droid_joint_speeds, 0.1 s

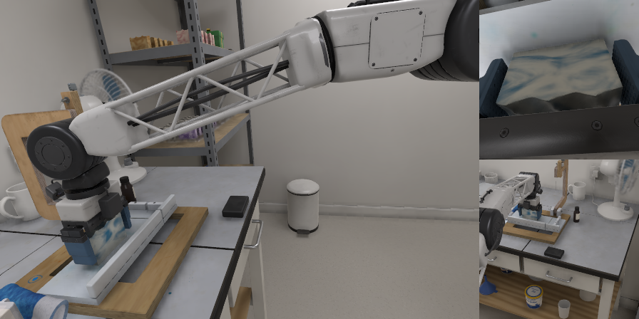R joints 34 52 8 45 0 75 9, 1018 -662 960, 0 0 -100, -68 -73 0, 94. Camera 984 -171 1236, -48 -82 -33, -84 53 -9

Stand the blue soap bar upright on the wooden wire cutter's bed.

[0.00, -0.02, -0.05, -0.06, 0.00, 0.13, 0.00, 0.00]
